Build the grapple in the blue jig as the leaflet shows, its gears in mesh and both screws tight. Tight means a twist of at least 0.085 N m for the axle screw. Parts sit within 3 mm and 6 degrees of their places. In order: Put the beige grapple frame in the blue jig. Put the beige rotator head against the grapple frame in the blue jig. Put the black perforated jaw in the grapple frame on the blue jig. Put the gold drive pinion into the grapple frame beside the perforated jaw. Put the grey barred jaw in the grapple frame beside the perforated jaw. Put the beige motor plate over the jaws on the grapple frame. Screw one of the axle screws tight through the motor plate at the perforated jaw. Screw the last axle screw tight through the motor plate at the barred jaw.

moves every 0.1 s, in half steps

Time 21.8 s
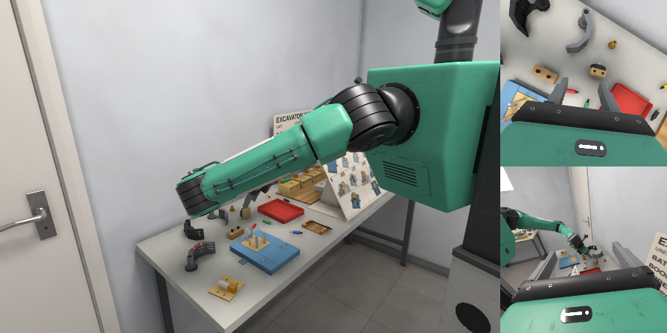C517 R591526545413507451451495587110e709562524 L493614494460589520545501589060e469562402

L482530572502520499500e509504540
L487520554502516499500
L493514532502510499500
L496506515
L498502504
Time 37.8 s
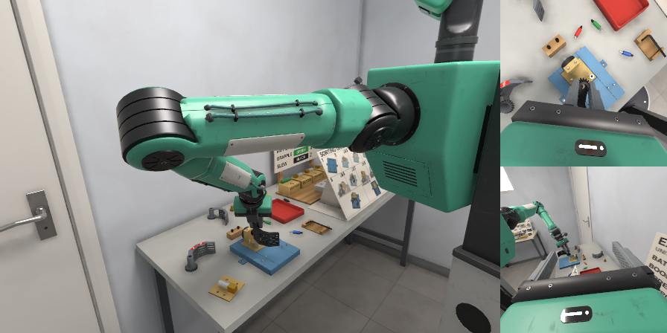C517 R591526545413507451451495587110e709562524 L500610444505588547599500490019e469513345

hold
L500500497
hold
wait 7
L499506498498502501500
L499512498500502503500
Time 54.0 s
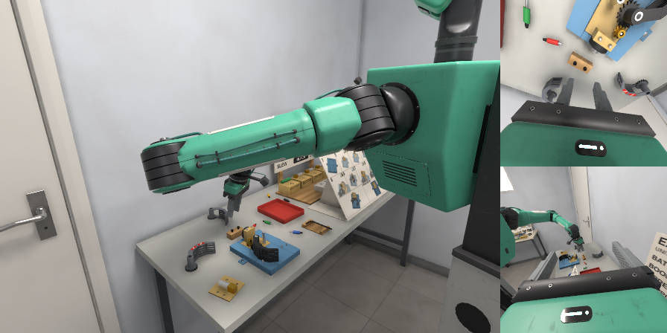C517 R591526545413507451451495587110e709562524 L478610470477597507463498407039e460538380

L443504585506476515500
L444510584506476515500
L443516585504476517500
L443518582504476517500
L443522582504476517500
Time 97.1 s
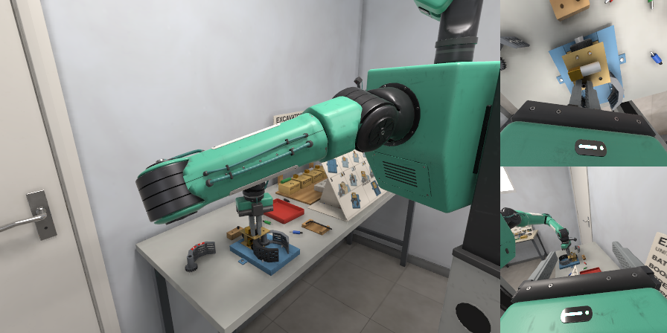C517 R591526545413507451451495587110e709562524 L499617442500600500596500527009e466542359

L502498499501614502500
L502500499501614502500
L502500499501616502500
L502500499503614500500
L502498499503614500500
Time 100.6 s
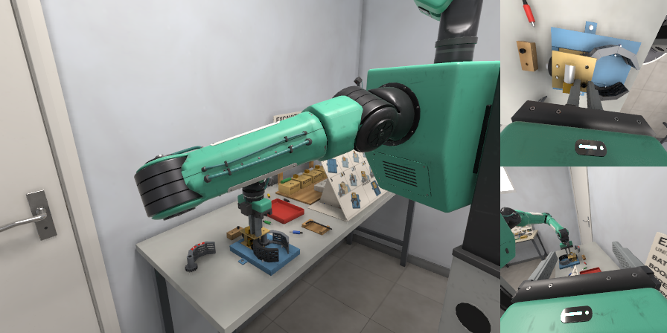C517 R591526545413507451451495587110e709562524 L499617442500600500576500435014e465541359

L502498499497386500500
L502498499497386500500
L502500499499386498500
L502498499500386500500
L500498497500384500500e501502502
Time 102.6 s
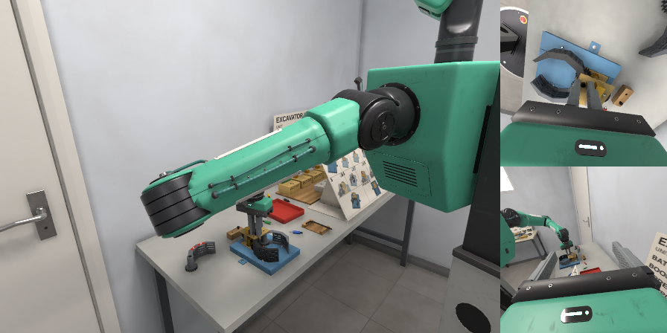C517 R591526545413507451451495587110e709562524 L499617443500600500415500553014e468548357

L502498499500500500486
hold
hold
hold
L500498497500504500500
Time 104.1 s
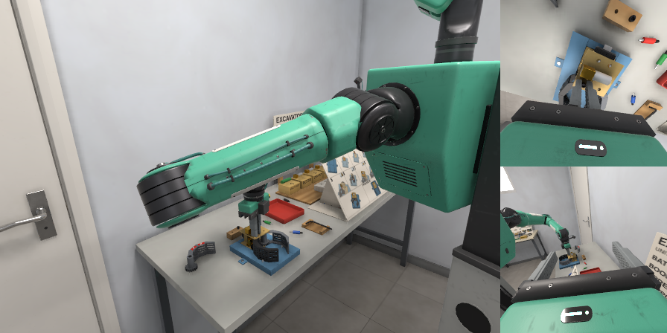C517 R591526545413507451451495587110e709562524 L499617442500600500562500578009e467544358

L502498499501614502500
L502498499503614500500
L502498499503614500500
L502498499503614500500
L502498499501614502500
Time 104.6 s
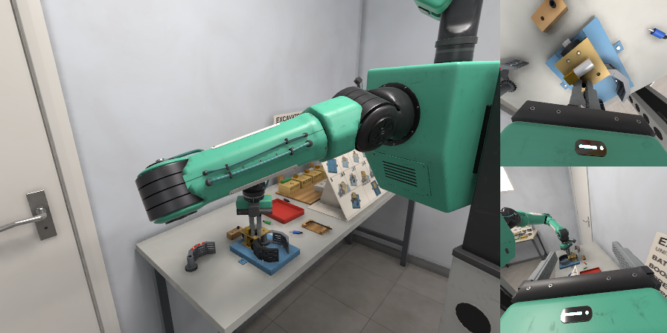C517 R591526545413507451451495587110e709562524 L500618442500600500599500486009e466542359

L502498499501614502500
L502498499501614502500
L502498499503616500500
L502498499503616500500
L502498499501614502500
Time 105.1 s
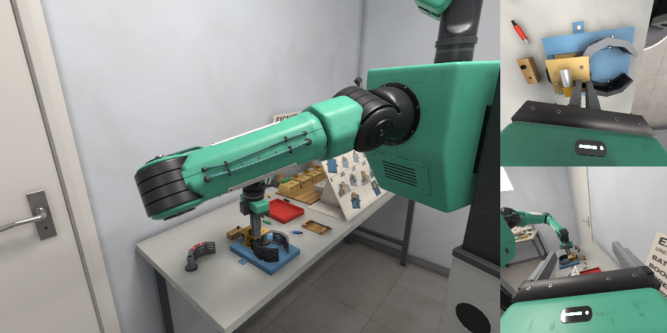C517 R591526545413507451451495587110e709562524 L499618442500600500548500412009e465541359

L502498499501614502500
L502498499501614502500
L502498499501616502500
L502498499500614500500
L502498499502614499500
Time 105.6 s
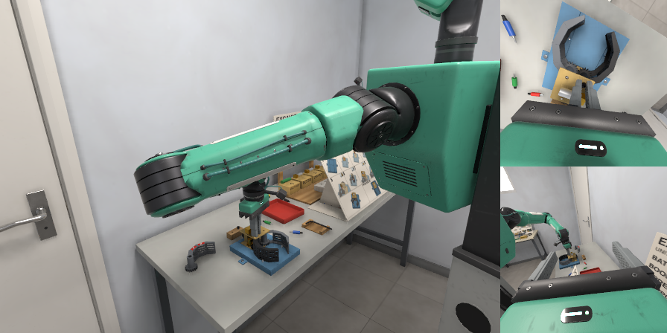C517 R591526545413507451451495587110e709562524 L500618442500600499440499420009e465540360

L502498499503610500500
L500498497503594500500
L500498497501572502500
L500498500501548502500
L500498500500528500500
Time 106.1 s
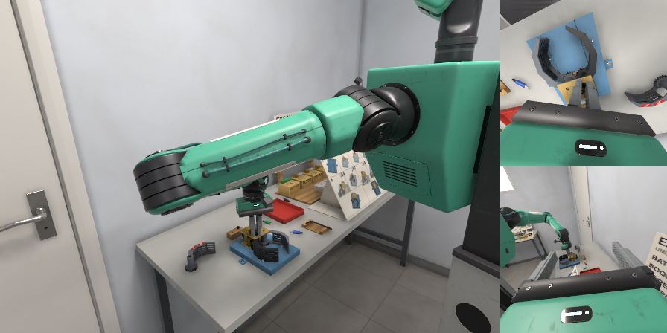C517 R591526545413507451451495587110e709562524 L499618442500600500404500472009e465539360

hold
hold
hold
L502498499501500502514
L502498499501500502505
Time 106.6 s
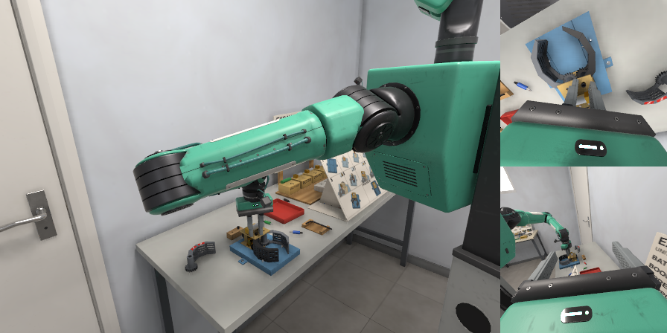C517 R591526545413507451451495587110e709562524 L499618443500600500403500477021e465539360

L502498499500500500500
hold
L502500499500488500500
L500500497500464500500
L500498497500436500500
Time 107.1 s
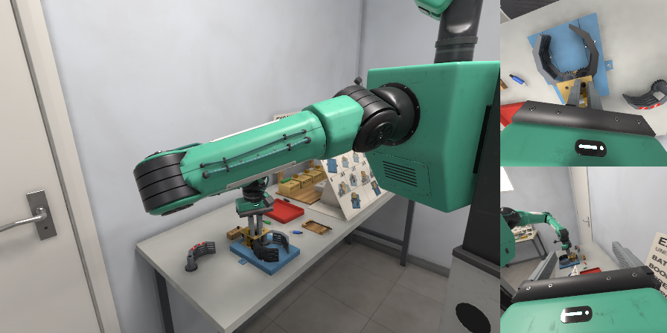C517 R591526545413507451451495587110e709562524 L499618442500600500408500461014e465539360

L502498499499412498500
L502498499499398498500e499500506
L502498499497392500500
L502498499498390501500
L503500498499390498500
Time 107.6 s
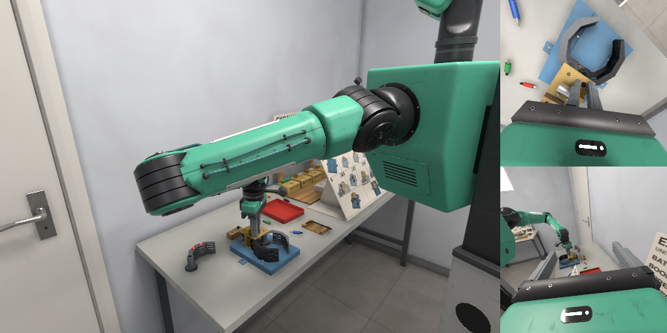C517 R591526545413507451451495587110e709562524 L499618443500600500477499403014e465539360

L502498499499392498500
L500498497500392500500
L502498499500390500500
L502498499500390500500
L502498499499390498500
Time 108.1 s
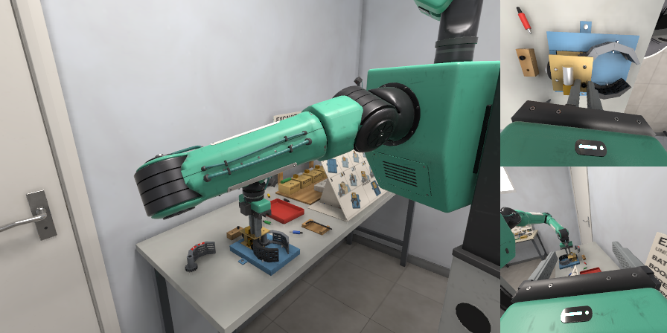C517 R591526545413507451451495587110e709562524 L499618442500600500561500420014e465540359

L502498499499392498500
L502500499499392498500
L502500499497392500500
L500498497497392500500
L502498499500392500500
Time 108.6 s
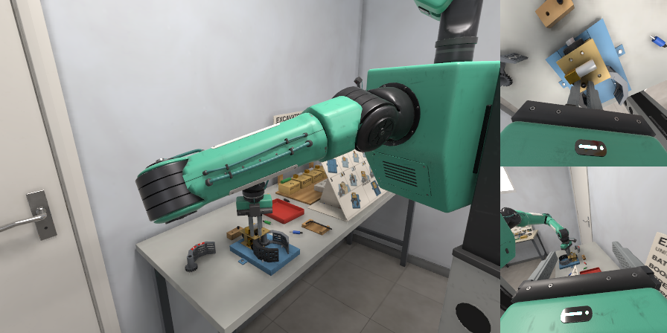C517 R591526545413507451451495587110e709562524 L499618442500600499599500516014e466542359

L502498499500392500500
L502498499499394498500
L500498497497392500500
L500498497497390500500
L502498499498390501500e501508502
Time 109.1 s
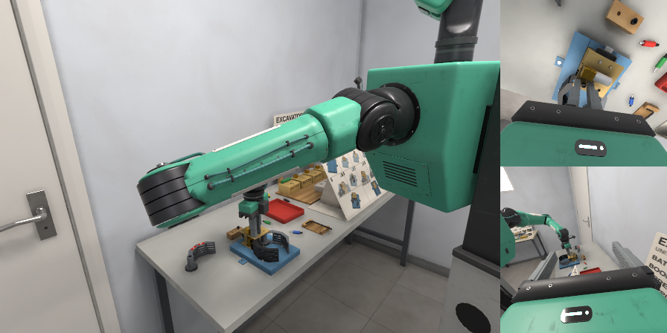C517 R591526545413507451451495587110e709562524 L499617442500600500541500591014e467544358

L502498499500390500500
L502500499499392498500
L502500499499392498500
L502498499497404500500
L500498497498420501500
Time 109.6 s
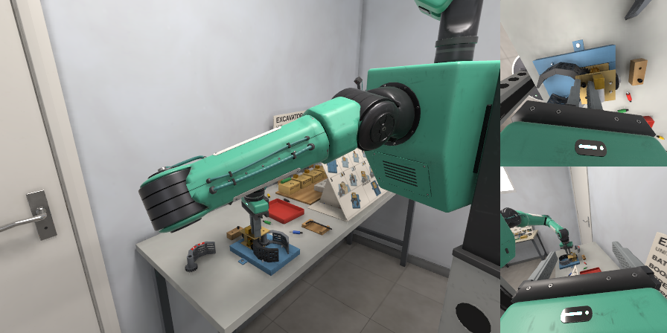C517 R591526545413507451451495587110e709562524 L500618442500600500458500591014e467546357

L500498500500444500500
L502498499500466500500
L502498499500484500500
L500498497500494500500
hold
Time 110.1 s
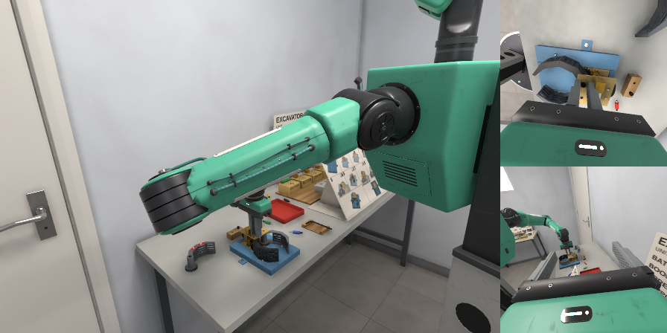C517 R591526545413507451451495587110e709562524 L499617442500600500433500575014e468546357

hold
L502500499500500500486
hold
L502498499
hold
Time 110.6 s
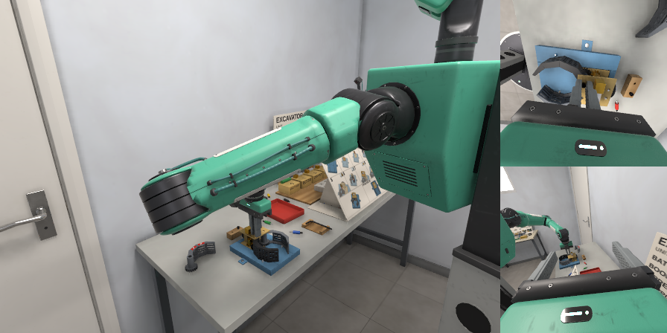C517 R591526545413507451451495587110e709562524 L499618442500600500433500575009e468546357

L502498499500514500500
L502498499501538502500
L502498499501566502500
L502498499501592502500
L502498499503608500500
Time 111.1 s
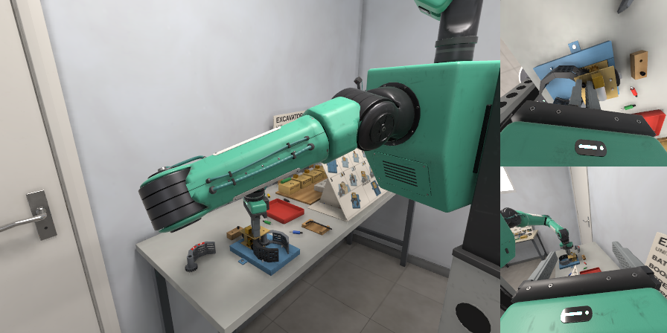C517 R591526545413507451451495587110e709562524 L499618442500600499481500598009e467546358

L502498499503614500500
L502498499501612502500
L502498499501612502500
L502498499503614500500
L502498499503612500500
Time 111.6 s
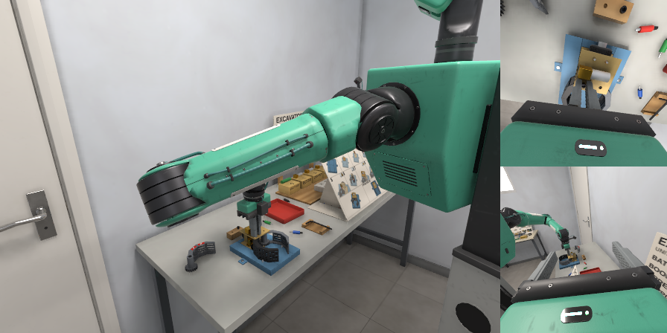C517 R591526545413507451451495587110e709562524 L499618442500600500574500567009e466543358

L502498499503614500500
L502498499501614502500
L502498499501614502500
L502498499503612500500
L502498499503612500500
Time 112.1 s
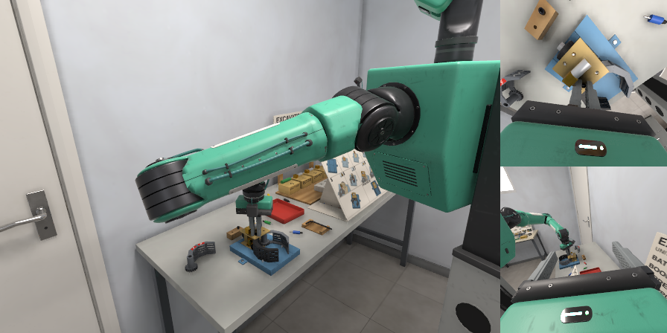C517 R591526545413507451451495587110e709562524 L499618442500600500596500472009e466542359

L502498499501612502500
L502498499501614502500
L502498499502614499500
L502498499503612500500
L502498499501614502500
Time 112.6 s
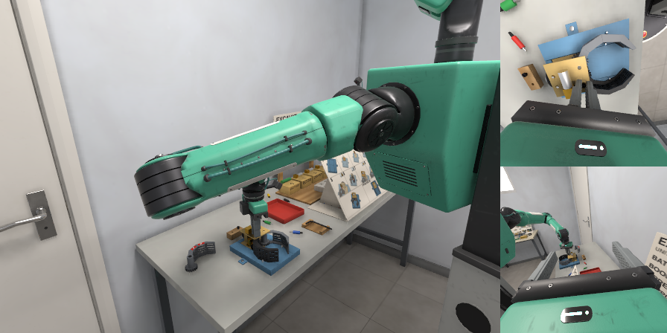C517 R591526545413507451451495587110e709562524 L500618442500600500526500403009e465540359

L500498500501616502500
L500498500501614502500
L500498500503602500500
L502498499502582499500
L502498499500558500500
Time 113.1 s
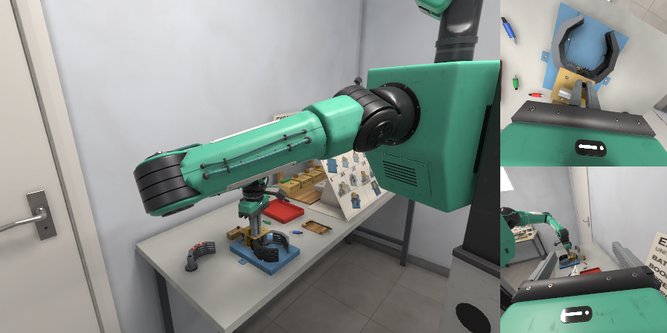C517 R591526545413507451451495587110e709562524 L499618442500600500442500419009e465539360

L502498499501536502500
L502498499501520502500
hold
hold
L502498499500526500500
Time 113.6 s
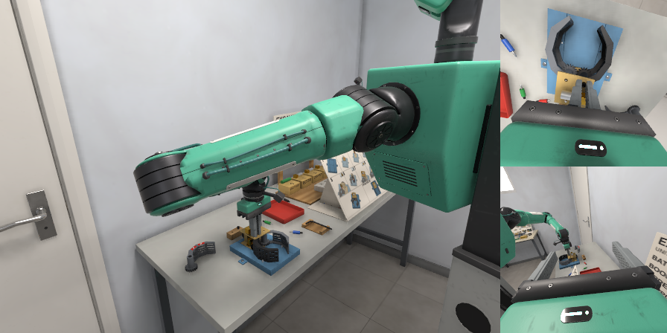C517 R591526545413507451451495587110e709562524 L499618443500600500431500427009e465539360

L502498499500552500500
L502498499500562500500
L502498499500556500500
L502498499501540502500
L502498499501524502500
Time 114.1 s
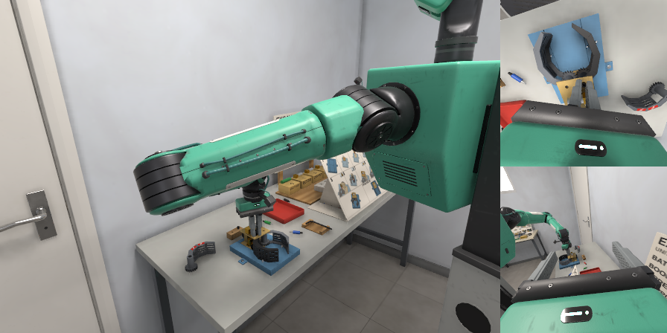C517 R591526545413507451451495587110e709562524 L499618443499600500406499465009e465539360

L502498499500512500500
hold
hold
L502498499500498500514
L502498499500498500504
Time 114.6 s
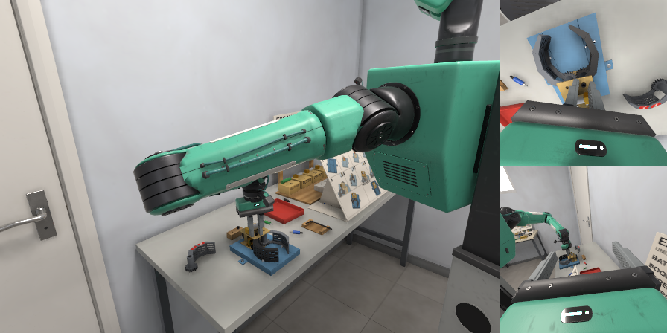C517 R591526545413507451451495587110e709562524 L499618443500600499405500468021e465539361

hold
hold
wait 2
L500484497
L500470497500500500504
L498466501500490500500
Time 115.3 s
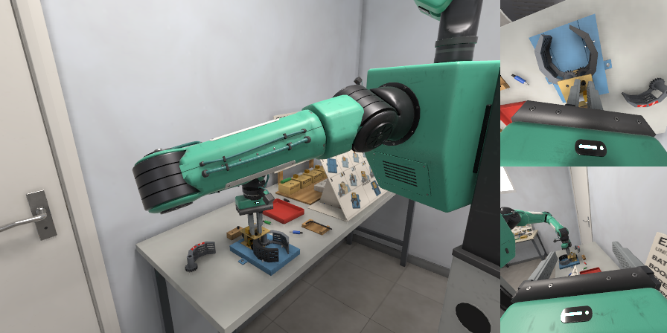C517 R591526545413507451451495587110e709562524 L499615442500600499405500467017e464538360

L499470506500478500500
L495478511500456500500
L493484515500440500500
L490488517500434500500
L492492516500436500500
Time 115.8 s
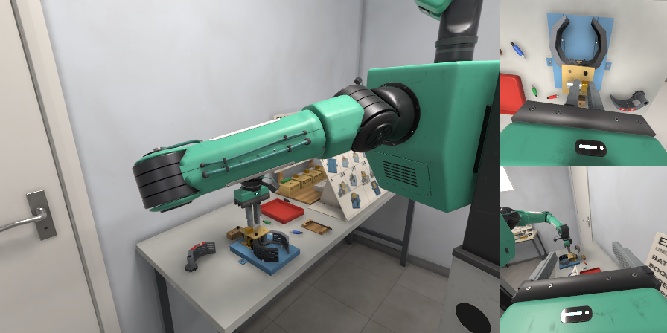C517 R591526545413507451451495587110e709562524 L498610445500600500422500437017e464538361

L492494516500438500500
L493494515500440500504
L493492515500440500500e498508514
L492492516500440500500
L492494516500440500500
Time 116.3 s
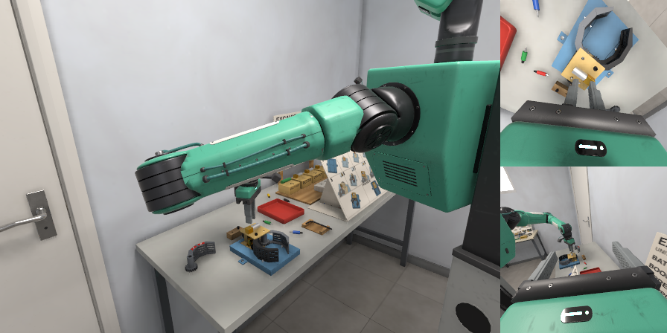C517 R591526545413507451451495587110e709562524 L495608450500600500474500404021e464540364

L492494516500440500500
L493496515500440500500
L493496515500442500500
L492496513500442500500
L492496516500440500504
